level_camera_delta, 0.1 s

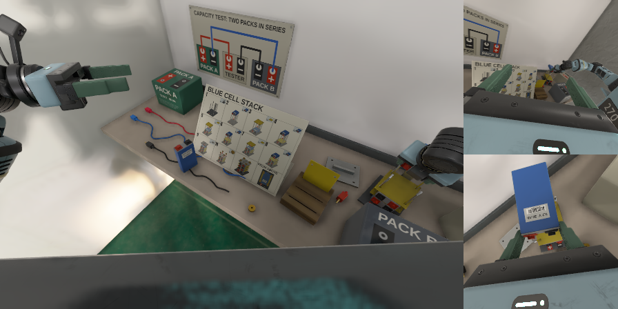R 529 451 331, 45 81 37, 56 6 -83, 69. L -208 180 352, 93 7 35, 36 -23 -90, 110. Base. Camera 635, 0 76 66, 100 0 0

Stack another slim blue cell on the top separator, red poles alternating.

R494502500496492496491 L500500500 B500500500
